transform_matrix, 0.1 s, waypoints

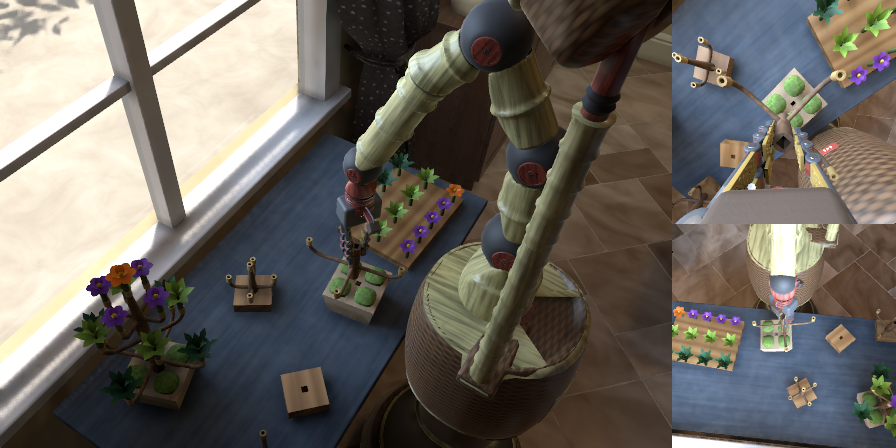R 367 46 263, -1 2 -100, -53 -85 -1, 26. Base. Camera -83 839 1390, 36 -56 -75, -82 -56 3
matrix: 0.846 -0.533 -0.006 0.367 -0.533 -0.846 0.015 0.046 -0.013 -0.010 -1.000 0.263; gripper: 0.026
base: 0.000 0.000 0.000

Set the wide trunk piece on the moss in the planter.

matrix: 0.828 -0.561 -0.004 0.370 -0.561 -0.828 -0.001 0.012 -0.002 0.003 -1.000 0.246; gripper: 0.000
base: 0.001 0.000 0.000
